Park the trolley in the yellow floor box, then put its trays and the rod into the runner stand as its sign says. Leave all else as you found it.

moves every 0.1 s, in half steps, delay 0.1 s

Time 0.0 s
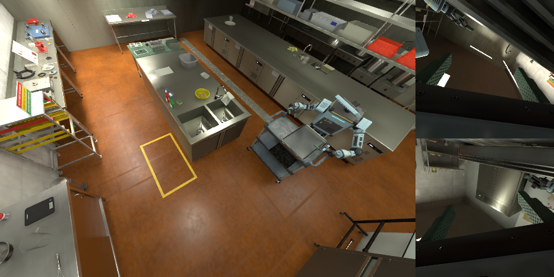C557 R865876616477508403591538481110e956879670 L914877498446507584422532447110e999862459

hold
R500492500499500502500 L500488500499500502500e501504510
R498474499e499482509 L498468499e501502526
R500460500496500502500e499470518 L498452499496500502500e497490540
R500460500e499468521 L500456500e494484548
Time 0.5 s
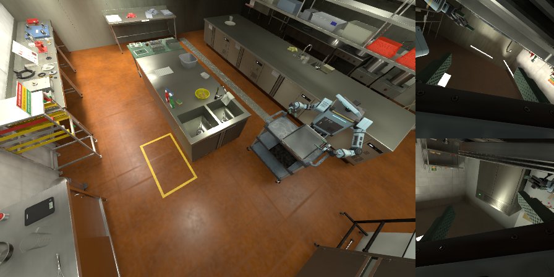C557 R865872616477506403590539481110e955877671 L914871498446507584421531447110e999863461

R500474500501500498500e499476521 L502478501501500498500e494492548
R500494500505500496500 L502506501505500496500e493510538
R502504501505500496500 L501516503505500496500e496516521
hold
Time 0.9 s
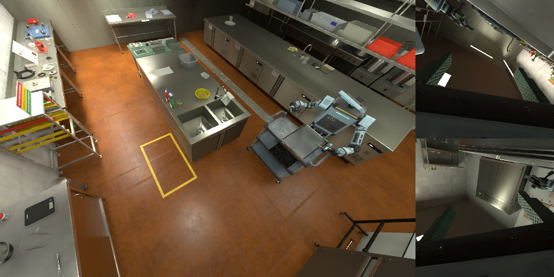C557 R865867616477507403591538481110e955872675 L914868498446507584422532447110e999861470

hold
hold
R497494501508496517500 L499468486521486492500
R496488500519490535500 L499438474541470483500
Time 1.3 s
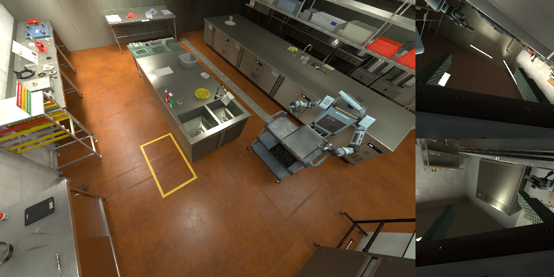C557 R865867616477508403590539482110e955872675 L914868498445506584422534447110e999862471

R494486499522488541500 L504434467550466479500
R493488500522488541500 L505440468552468480500
R492490502522488541500 L507452469553468478500
R491490504523488540500 L507462469553468478500
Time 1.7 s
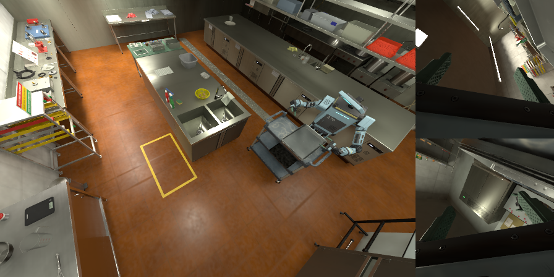C557 R864865616482518403575566498110e951871677 L915854492426488566444565449110e999864471

R489492503522490537500 L510476468553470478500
R486492503521490539500 L511486467553472478500
R486492503520488536500 L511496467552472480500
R485494505520488536500 L511502467552470480500
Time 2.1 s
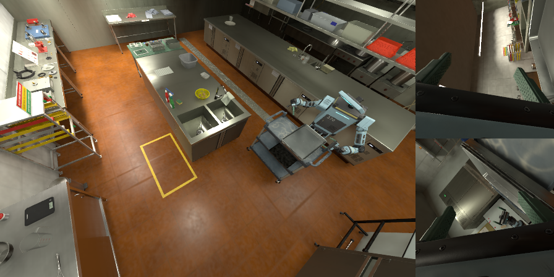C557 R861863617483528406552584516110e945870678 L917850485411481541466589469110e999866472

R486494508522490537500 L513508468555470479500
R485494510523490535500 L515510467554470481500
R485496510523488535500 L518512466554470481500
R483498513523488535500 L518514466554470481500
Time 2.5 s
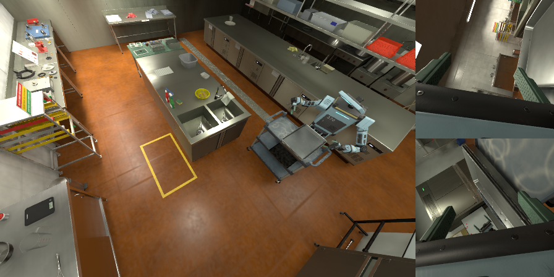C557 R858862619482539410526590534110e940868680 L920851478402484513484599502110e999866474

R482498515524490533500 L520516468554472481500
R482502515525490532500 L522516467553472483500
R481504516527488533500 L523516470553470483500
R478506522527488533500 L525518471554468481500
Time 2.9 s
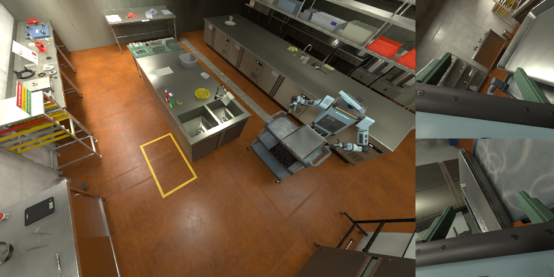C557 R854862622478550416500586551110e936866682 L925855471401498487493592539110e999864474

R478510524528488531500 L528520473554470481500
R477514526532488529500 L532522475553470483500
R476514528532490529500 L532526478551468482500
R476516532533490527500 L536528480552468480500
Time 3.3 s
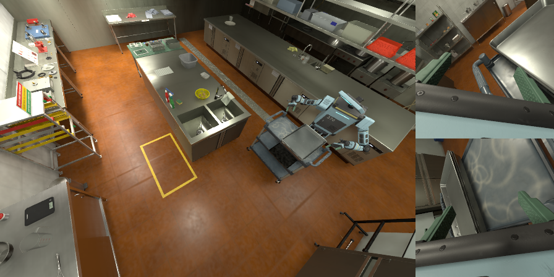C557 R849864627473562426476570568110e933863685 L931859465407520468491570571110e999863473

R474520536534490525500 L536528482552468480500
R473520537535490523500 L540528484552466480500
R473520537535492523500 L541530487552464480500
R473520537536492522500 L543528491549464481500
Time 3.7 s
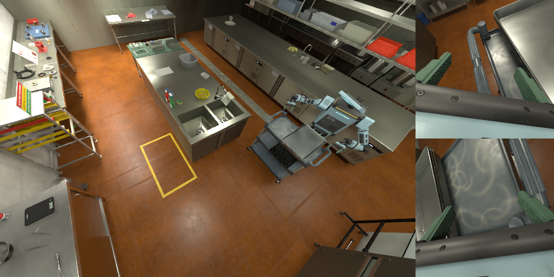C557 R843868635465573441459545580110e932859687 L940866461422547460479540589110e999863473

R472518539534492521500 L545526492547464480500
R472516542535492519470 L545524495547464480470
R472514542538492518500 L547520500547462480500
R473510537536492517500 L545516504545464480500
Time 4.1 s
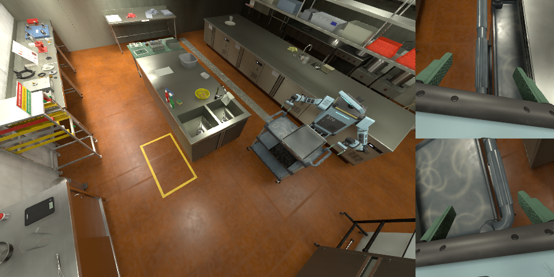C557 R837872644456580459449515585102e931855689 L949871460441572463458511590099e999864473

R484506523522496511500 L527508505529478487500
R494502510 L511504502
R499500502502500501500
R500498500
